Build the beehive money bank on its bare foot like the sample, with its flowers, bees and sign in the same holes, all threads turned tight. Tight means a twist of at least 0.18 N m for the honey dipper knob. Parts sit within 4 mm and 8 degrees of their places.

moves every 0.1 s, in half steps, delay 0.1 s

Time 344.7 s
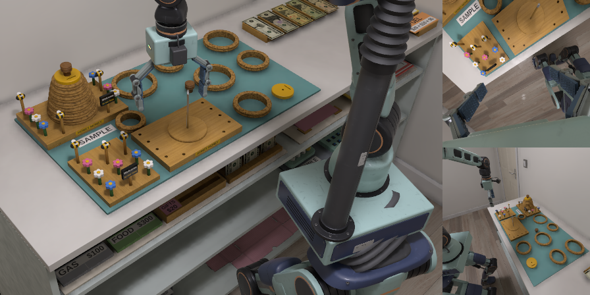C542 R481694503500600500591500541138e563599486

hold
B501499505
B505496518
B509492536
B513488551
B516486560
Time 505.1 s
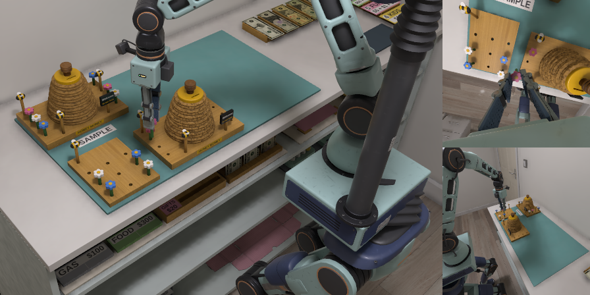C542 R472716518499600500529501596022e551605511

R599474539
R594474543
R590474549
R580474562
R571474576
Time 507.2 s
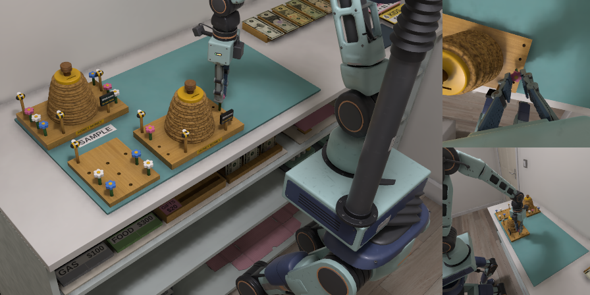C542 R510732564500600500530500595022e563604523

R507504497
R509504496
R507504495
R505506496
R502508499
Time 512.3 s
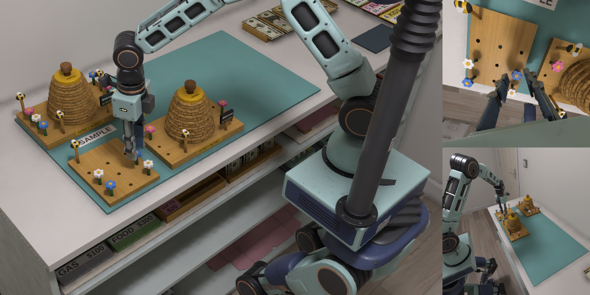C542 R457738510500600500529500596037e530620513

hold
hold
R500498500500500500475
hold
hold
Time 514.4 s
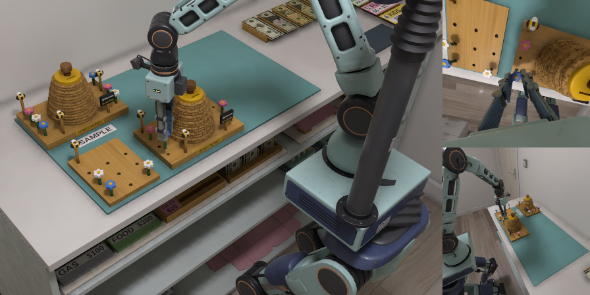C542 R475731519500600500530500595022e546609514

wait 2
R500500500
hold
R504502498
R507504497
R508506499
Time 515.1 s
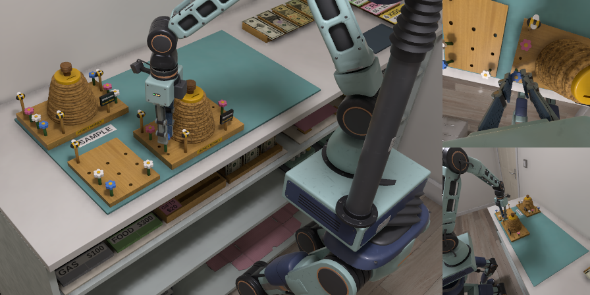C542 R476732518500600500530500595022e546609514

R506506500
R504508498
R502508499
R500510500
R500510500
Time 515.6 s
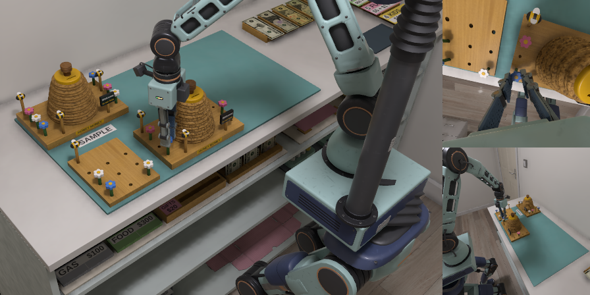C542 R477734518500600500530500595022e545609514

R500510500
R500510500
R500508500
R500508500
hold
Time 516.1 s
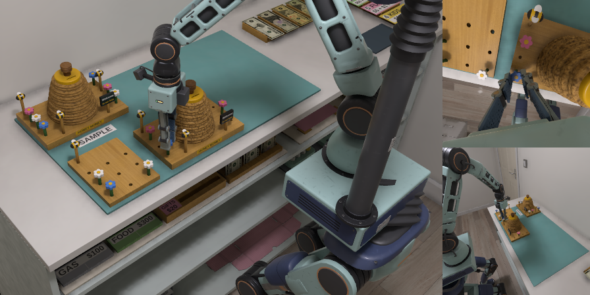C542 R477736518500600500530500595022e544610514

hold
hold
R500500500500500500512
hold
hold
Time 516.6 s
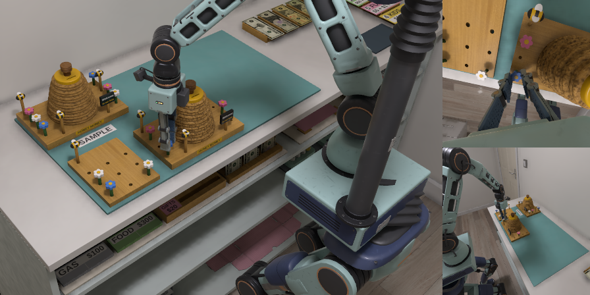C542 R477737518500600500530500595030e544610514

hold
R500496500
R500478500
R496462495
R476462473
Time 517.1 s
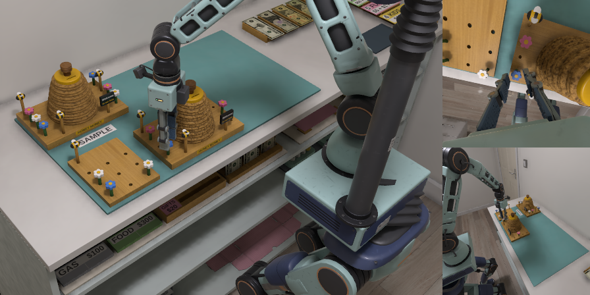C542 R476732518500600500530500595034e546609513

R452472448
R438488430
R433500422
R433506422
R430506421499498503500
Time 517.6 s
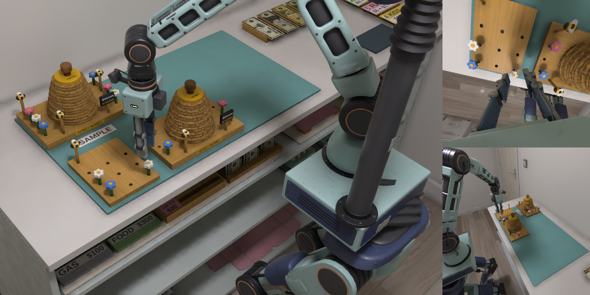C542 R461729500501600500530499595034e535614508

R431506423
R435506428
R449504441
R466504460
R483502481
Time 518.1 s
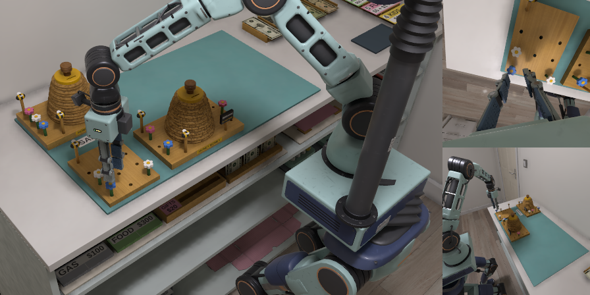C542 R446730483500600500529500596034e523623500

hold
hold
R501498502
hold
hold
R498518501
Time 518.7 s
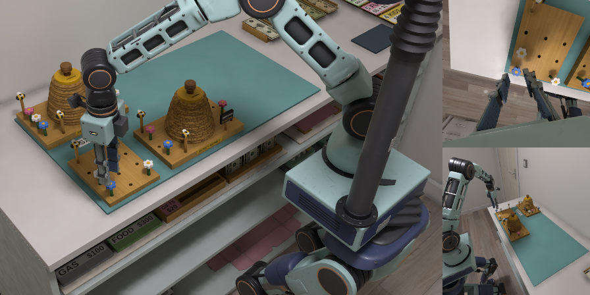C542 R445730482499600500529500596034e523623500

R498536501
R500542500
R500532500
R500518500500500500500
R500508500
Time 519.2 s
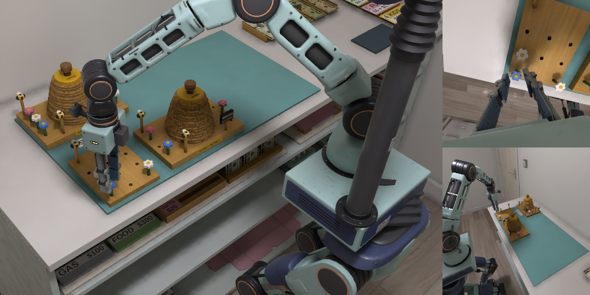C542 R445738482499600500530500596034e520627500

hold
R500500500500500500478
hold
hold
hold
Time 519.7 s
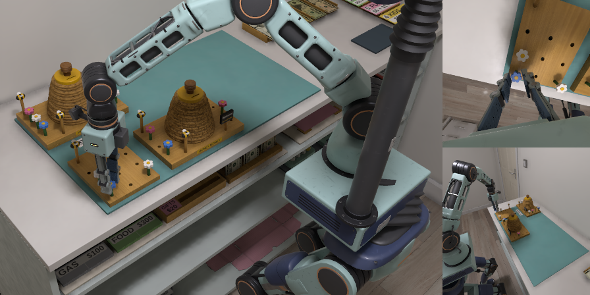C542 R445739482500600500530500595023e520627500

hold
hold
hold
hold
R500482500
R500460500
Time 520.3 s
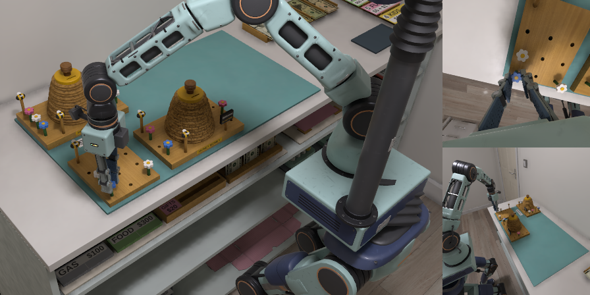C542 R445738482500600500530500596022e521626500

R500434500
R501420502
R504410514
R511410532e534470518
R520440563
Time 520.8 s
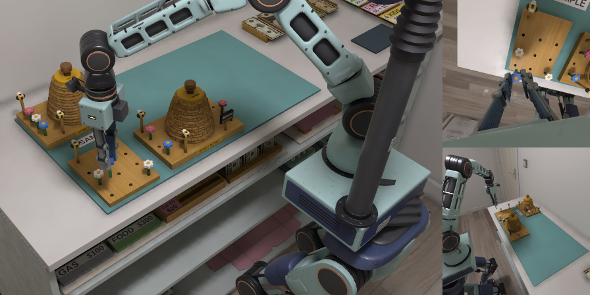C542 R446716485499600500530500596022e528618502

R529472590
R534494601
R534500603
R533502603
R533504605
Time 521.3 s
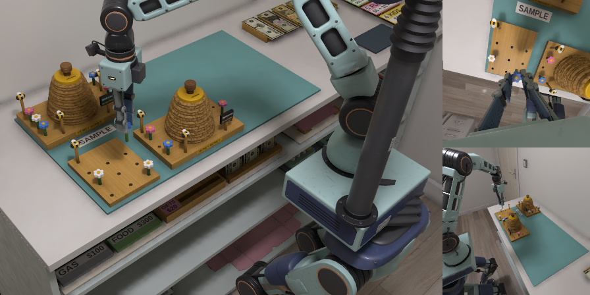C542 R454713512499600499530501596022e538613512

R533502605
R535502605
R534502601
R534502601
R538502601502502499500
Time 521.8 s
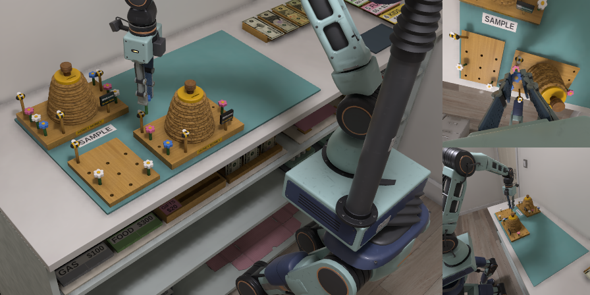C542 R464713540500600499529501596022e544612521

R546504598
R556504592
R564502586
R574500577
R582502572
